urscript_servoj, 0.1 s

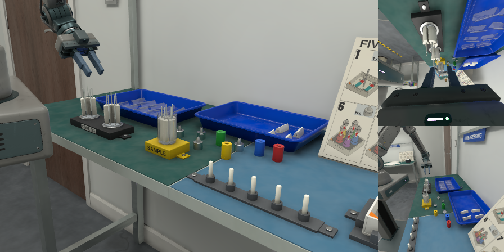R joints -54 40 3 110 142 -71 -20, 366 244 156, 21 -71 -67, 97 26 3, 30. Torso joints 573. Base. Camera 71 -678 304, 53 79 -31, 83 -56 2
servoj([-0.9499, 0.6962, 0.0589, 1.9267, 2.4730, -1.2440, -0.3496])
rq_move(185)
set_torso([0.573])
set_base([0.000, 0.000, 0.0000])

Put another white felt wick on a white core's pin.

servoj([-0.9244, 0.6745, 0.0055, 2.0090, 2.2136, -1.1328, -0.5131])
set_torso([0.571])
set_base([0.000, 0.000, -0.0001])
